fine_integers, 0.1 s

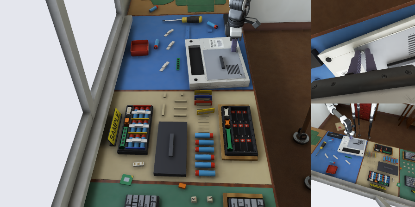R 620 -23 813, 0 0 -100, 7 100 0, 13. Base. Camera 813 1228 1679, 11 -71 -69, -99 -7 -8
61953,-2328,81267,1116,31371,19,1292,0,0,0

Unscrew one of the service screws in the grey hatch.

61882,-2397,81267,9719,29846,8,1292,-2,2,-1
